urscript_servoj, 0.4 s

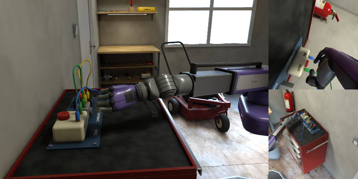R joints -52 96 194 -49 -21 -24, 658 639 88, 96 -2 -29, 6 99 15, 7, tips 18 29 104, 18 67 105, 6 36 87, -9 32 78, -18 32 70. Torso joints 536. Camera 334 1229 363, 30 -90 -31, -95 -32 -1
servoj([-0.9067, 1.6749, 0.194, -0.8528, -0.3740, -0.4117])
rq_move(235)
set_thumb([0.018, 0.029, 0.104])
set_index([0.018, 0.067, 0.105])
set_middle([0.006, 0.036, 0.087])
set_ring([-0.009, 0.032, 0.078])
set_little([-0.018, 0.032, 0.070])
set_torso([0.536])

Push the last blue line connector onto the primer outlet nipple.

servoj([-0.8610, 1.7221, 0.128, -0.8181, -0.5874, -0.0505])
rq_move(236)
set_thumb([0.018, 0.028, 0.105])
set_index([0.018, 0.066, 0.105])
set_middle([0.007, 0.036, 0.086])
set_ring([-0.009, 0.031, 0.077])
set_little([-0.017, 0.032, 0.070])
